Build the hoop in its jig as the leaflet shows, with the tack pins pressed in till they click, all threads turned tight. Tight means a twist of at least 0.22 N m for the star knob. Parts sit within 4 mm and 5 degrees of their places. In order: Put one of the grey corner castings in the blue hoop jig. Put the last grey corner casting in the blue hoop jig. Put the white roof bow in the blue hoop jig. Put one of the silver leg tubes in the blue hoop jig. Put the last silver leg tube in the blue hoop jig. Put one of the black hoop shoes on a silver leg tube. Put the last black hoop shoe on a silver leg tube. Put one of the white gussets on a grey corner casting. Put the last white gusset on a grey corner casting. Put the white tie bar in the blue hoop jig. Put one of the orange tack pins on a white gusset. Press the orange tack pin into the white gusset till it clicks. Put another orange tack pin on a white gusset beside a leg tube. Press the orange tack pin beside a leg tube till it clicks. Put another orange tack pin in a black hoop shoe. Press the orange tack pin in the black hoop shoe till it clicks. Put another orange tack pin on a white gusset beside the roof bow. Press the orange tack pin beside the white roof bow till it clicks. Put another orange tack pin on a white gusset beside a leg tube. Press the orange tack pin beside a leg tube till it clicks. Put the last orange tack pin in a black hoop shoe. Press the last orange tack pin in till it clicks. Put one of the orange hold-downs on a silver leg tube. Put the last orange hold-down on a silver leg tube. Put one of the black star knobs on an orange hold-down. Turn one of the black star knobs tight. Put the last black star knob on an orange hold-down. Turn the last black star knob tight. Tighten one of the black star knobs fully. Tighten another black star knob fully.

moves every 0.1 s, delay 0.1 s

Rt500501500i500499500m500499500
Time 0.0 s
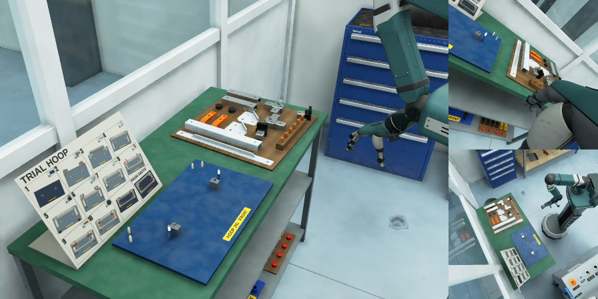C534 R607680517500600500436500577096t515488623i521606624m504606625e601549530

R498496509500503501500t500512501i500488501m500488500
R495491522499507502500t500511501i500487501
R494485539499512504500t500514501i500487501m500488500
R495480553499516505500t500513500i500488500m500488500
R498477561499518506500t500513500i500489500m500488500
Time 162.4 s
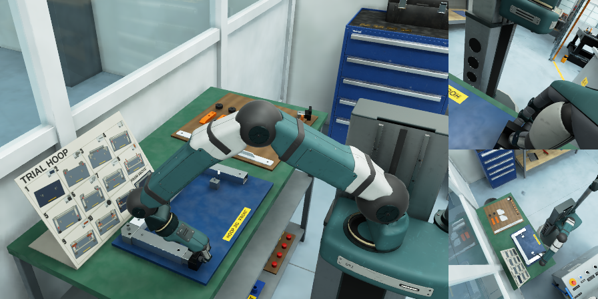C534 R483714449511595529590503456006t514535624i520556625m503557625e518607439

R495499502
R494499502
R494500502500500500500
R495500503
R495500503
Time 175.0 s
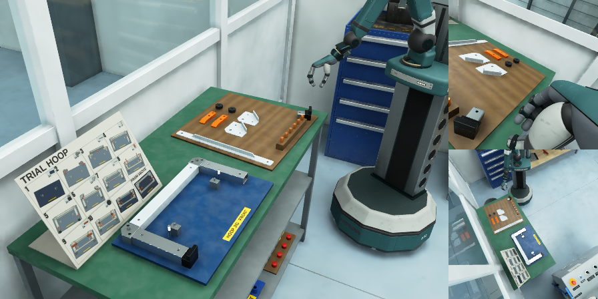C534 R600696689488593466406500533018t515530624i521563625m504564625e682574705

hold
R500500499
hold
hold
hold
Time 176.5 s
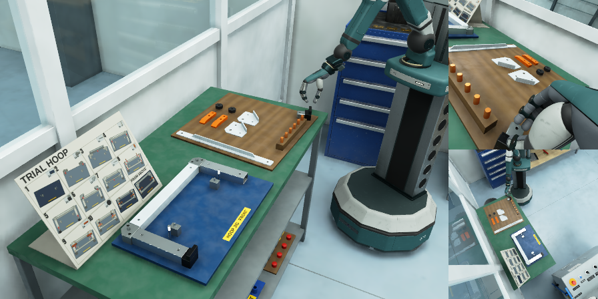C534 R591705662496593465401501514018t515530624i521563625m504564625e668583694

hold
hold
R501508501
R503517503499501501500
R503522504
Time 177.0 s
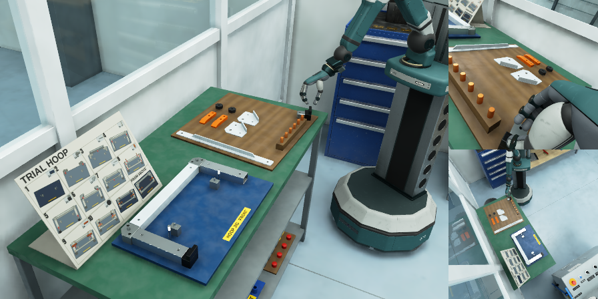C534 R591707662495593464401500514018t515530624i521563625m504564625e667583694

R501520502
R500515501500500500500
R500510500
hold
hold
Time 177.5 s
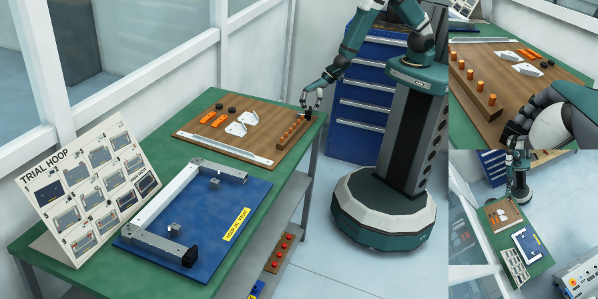C534 R592715662495593464401500515018t515530624i521563625m504564625e661588692

hold
R500501501t500505500i500495500m500496500
R499501501
R499501501t500505500i500495500m500495500
Rt500505500i500495500m500495500
Rt500499500i500499500m500495500
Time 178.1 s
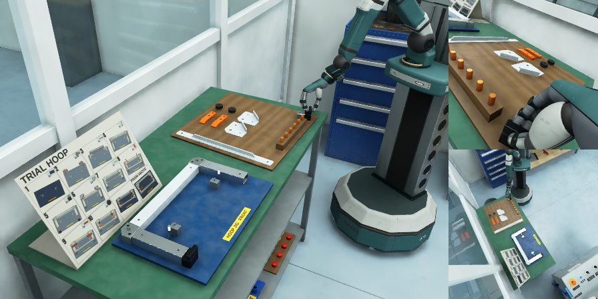C534 R592716663494593464401500515010t515534625i521559626m504559625e660589692

Rt500502499i500498499m500500499
Rt501514495i499491496m500497498
Rt503526489i499484493m500494496
Rt504533485i498480491m500490496
Rt504531486
Ri499480491m501490496
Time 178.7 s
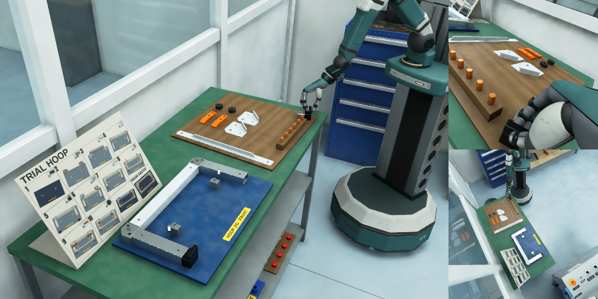C534 R592716663494593464401500515006t515536624i518557625m504558625e660589692

Rt504530486i503479491m501491496
hold
hold
R500492500i496481491
R500482500
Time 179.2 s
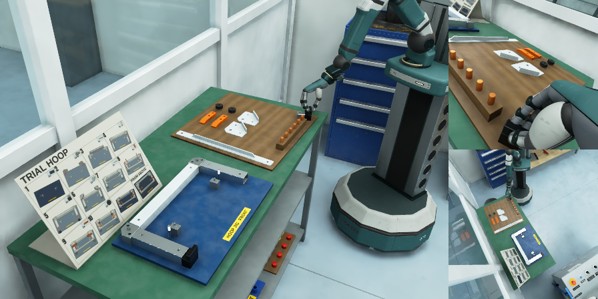C534 R592715663495593464401500515006t515536624i525556625m504558625e661588693

R500471500
R500463503500501500500
R498463517500504500500i493483492m501488494
R496468533500507500500
R496481546500510500500t507530486
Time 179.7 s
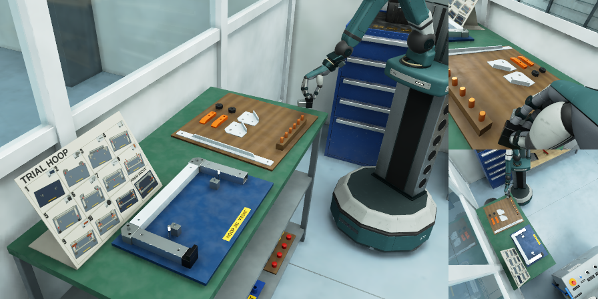C534 R591698669493593464402500520006t512537624i521557625m505559625e673579698

R497492553500512500500
R499498557500513500500
R501500559500513500500i501480491m500490495
R504500559500513500500
R508500559500513500500
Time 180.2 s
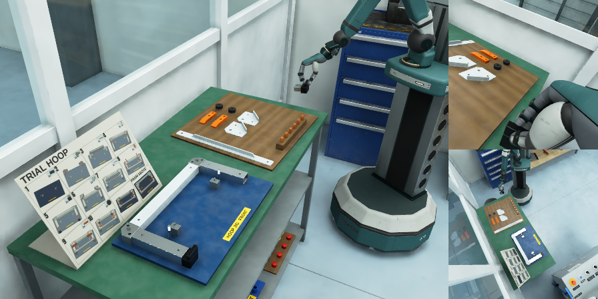C534 R590696694486593466408500539006t514536624i517557625m505557625e676577706

R510500559500514500500
R513500559500514500500
R516500558501514501500
R519500557501514501500
R522500556501514500500
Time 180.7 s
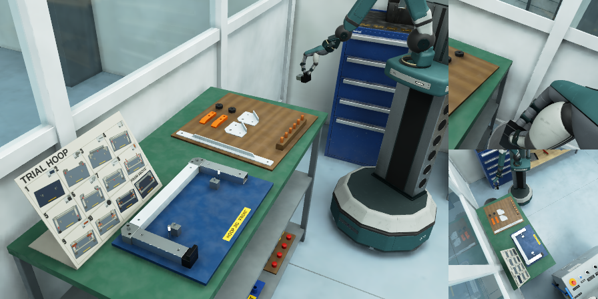C534 R595697723477593470420500560006t515536624i516557625m505556624e679575715

R524500555500514500500
R527500554500514500500
R529500551501514500500t505530486i503479490m500492496
R527500544501512500500
R522499534501510500500
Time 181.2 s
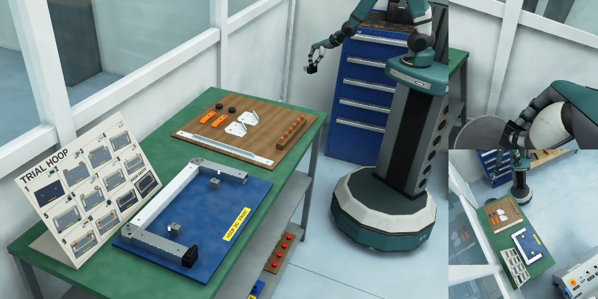C534 R608696751470592477439500579006t516536624i523556625m504557625e685574723

R514500520t503530485i496482491
R506500509
hold
Rt505529487i502478490
Rt504528487i504476489
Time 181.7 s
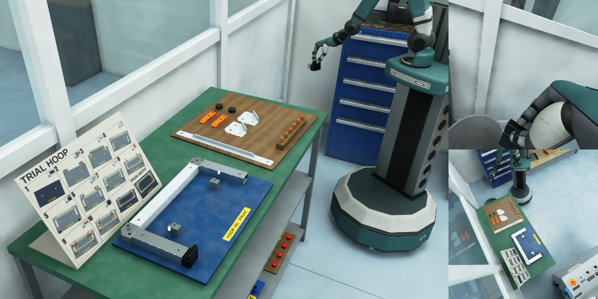C534 R612697756469593479443500582006t515538623i516559625m504557625e687573724

hold
hold
R500500501i501477490
hold
hold
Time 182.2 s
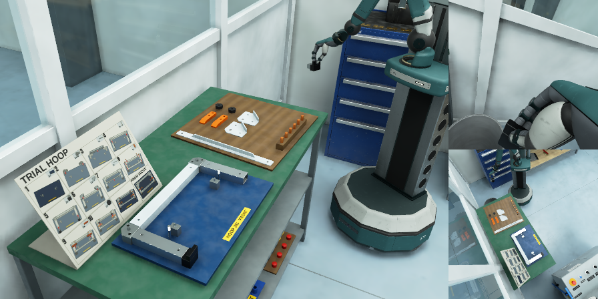C534 R612697756469593479443499582006t515537624i519558625m504557625e686574724

hold
B500500503
B499500513
B499500528
B498500543
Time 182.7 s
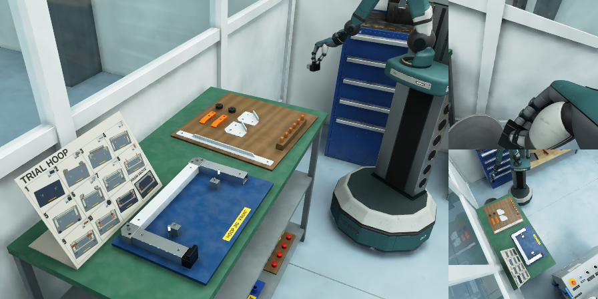C534 R610697752470593478440500580006t515537624i519558625m504557625e686574723

R500499499 B498500555
B497500565
Rt502528487 B497500572
B497500576
B497500576
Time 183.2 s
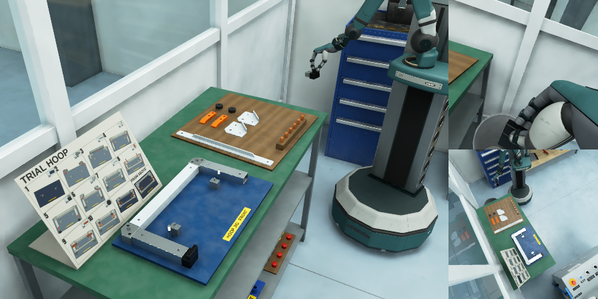C534 R607697725476593471423500563006t515537624i519558625m504557625e687573714

B497500573
B497500566
B497500558
B498500546
B499500532
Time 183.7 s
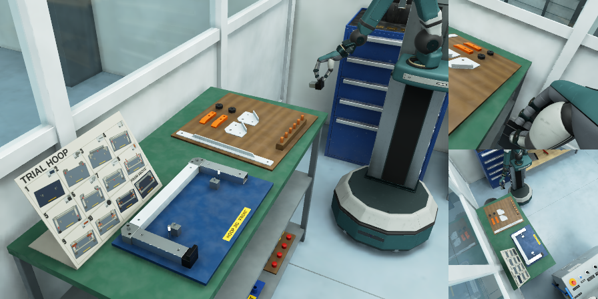C534 R609697698483593466410499544006t515537624i519558625m504558625e690573706

R500499500 B499500516
R500499501 B501500504
B506500499
B513500499
B520500499
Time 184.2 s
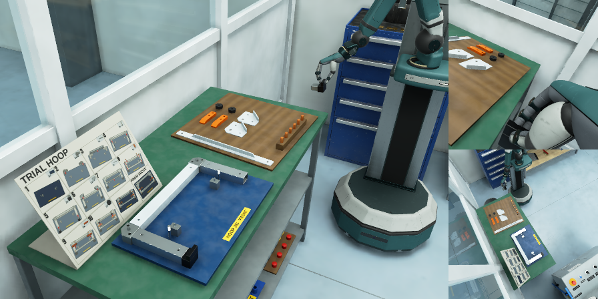C534 R609696694484593466409499542006t515537624i519558625m504558625e690573705

B527500499
B533500499
B539500499
B545500499
B550500499
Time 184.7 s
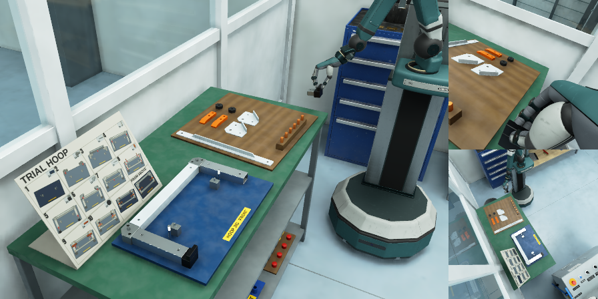C534 R602696679484593466409499542006t515537624i519558625m504558625e684573691

B555500500
B560500500
B564500500
B567500500
B571500500
